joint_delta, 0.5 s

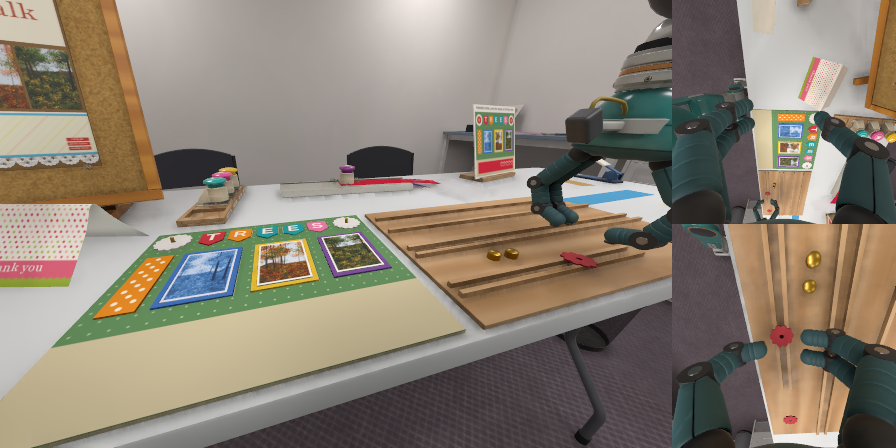R joints 88 114 -75 137 93 -66 46, 341 -366 811, 1 1 -100, 100 1 1, 33, tips 0 -26 130, 12 24 130, -12 24 130. L joints 154 97 -98 118 -60 100 52, 398 294 1045, 1 0 -100, 100 0 1, 67, tips 0 43 146, 12 -41 146, -12 -41 146. Torso joints 372. Base. Head -14 24. Camera 183 -23 928, 89 -23 -41, -25 -97 0

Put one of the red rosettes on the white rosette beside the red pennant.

R465489476496454539508499t500500500i500500500m500500500 L500500500500500500500501t500500500i500500500m500500500 B500500500
